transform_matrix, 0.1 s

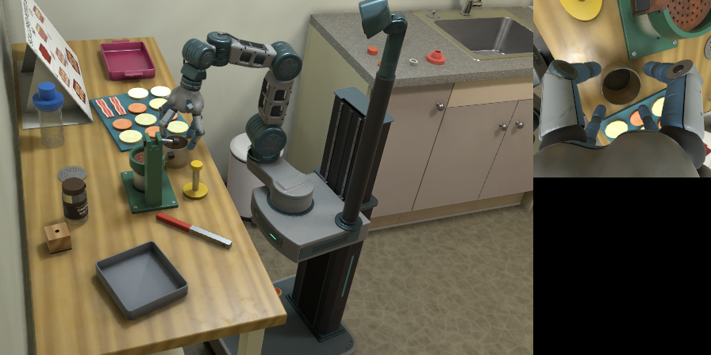R 396 -165 1159, 24 4 -97, 38 -92 5, 96, tips 0 -57 158, 58 0 157, 0 58 158, -58 0 157. Base. Camera 1007 1230 2173, -45 -66 -60, -86 49 11
matrix: 0.893 0.379 0.243 0.396 0.380 -0.924 0.043 -0.165 0.241 0.054 -0.969 1.159; gripper: 0.096; thumb: 0.000 -0.057 0.158; index: 0.058 0.000 0.157; middle: 0.000 0.058 0.158; ring: -0.058 0.000 0.157
base: 0.000 0.000 0.000

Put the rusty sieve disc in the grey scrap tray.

matrix: 0.832 0.493 0.256 0.397 0.504 -0.863 0.024 -0.160 0.233 0.109 -0.966 1.185; gripper: 0.073; thumb: 0.000 -0.045 0.158; index: 0.045 0.000 0.157; middle: 0.000 0.045 0.158; ring: -0.045 0.000 0.157
